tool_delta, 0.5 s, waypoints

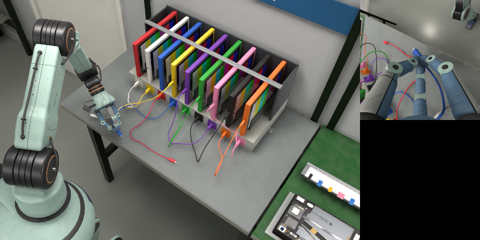R -261 1146 861, 44 65 -62, -41 76 51, 0, tips 0 -6 149, 6 4 149, -5 4 149. Base. Camera 1205, -1 79 62, 100 1 0

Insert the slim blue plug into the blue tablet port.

R426426458540499442500t500510495i488493493m511493493 B500500500
